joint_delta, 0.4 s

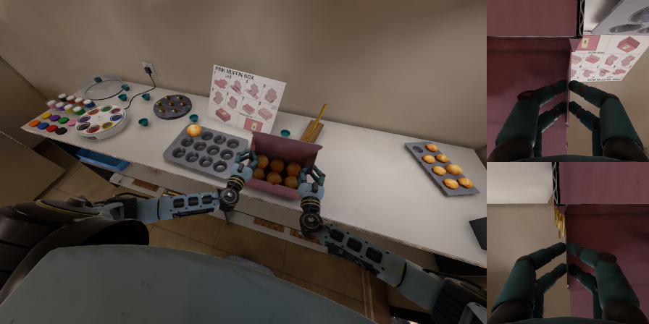R joints 30 40 -83 102 -57 -65 20, 522 -121 153, 99 7 -9, -7 100 0, 0, tips 18 -9 129, 19 5 130, -19 6 128, -19 -8 130. L joints 14 36 -63 103 -64 -55 12, 521 124 155, 99 -6 -9, 6 100 0, 0, tips 19 8 128, 19 -7 130, -19 -7 127, -19 7 129. Torso joints 884. Base. Head 18 55. Camera 119 22 693, 55 18 -82, 31 -95 0

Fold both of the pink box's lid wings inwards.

R497494496488489502506500t500501500i500498499m500499500r500502499 L497495495487483502512500t500499499i500510495m500503499r500490496 B500500500
